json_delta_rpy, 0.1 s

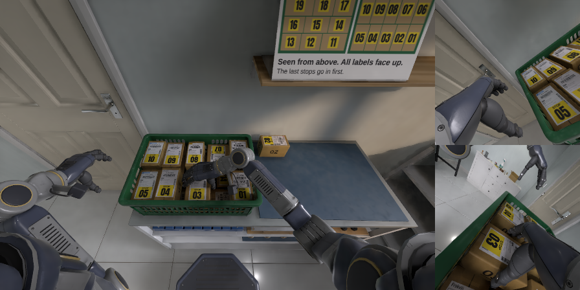R 409 75 135, 0 23 -97, 1 97 23, 96, tips 15 -13 122, 21 106 124, 3 107 125, -12 107 121, -28 101 104. L 382 383 277, 25 -1 -97, -97 -1 -25, 90, tips 15 6 125, 21 -99 125, 4 -99 125, -13 -99 121, -28 -100 105. Base. Head 0 50. Camera 110 1 749, 64 0 -77, 0 -100 0

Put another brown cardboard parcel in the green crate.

{"right": {"position": {"x": -0.1, "y": -1.4, "z": 0.3}, "rotation": {"roll": 3.4, "pitch": -0.2, "yaw": -0.3}}}
